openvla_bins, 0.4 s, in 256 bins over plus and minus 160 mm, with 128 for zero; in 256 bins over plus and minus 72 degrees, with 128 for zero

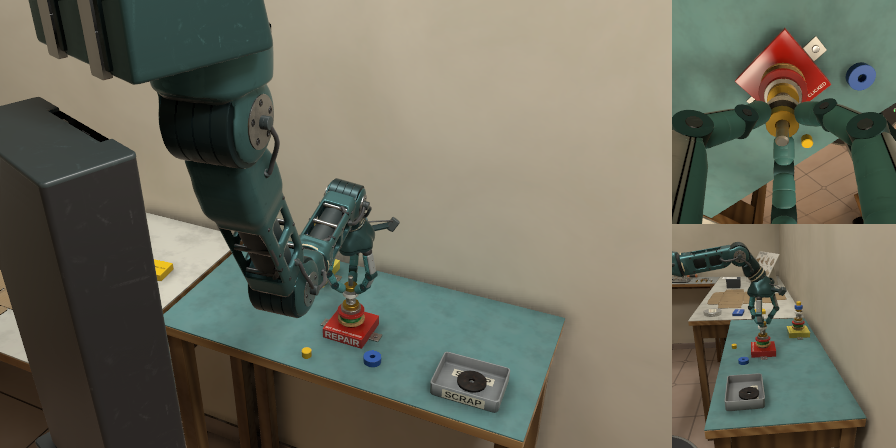R 31 121 1444, 2 87 50, -16 50 -85, 23, tips 0 -21 152, 16 9 152, -17 10 152. Base. Camera 949, -2 -87 -50

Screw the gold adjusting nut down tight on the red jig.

128 128 128 127 101 113 51 128 122 129 133 131 130 122 131 130 128 128 128
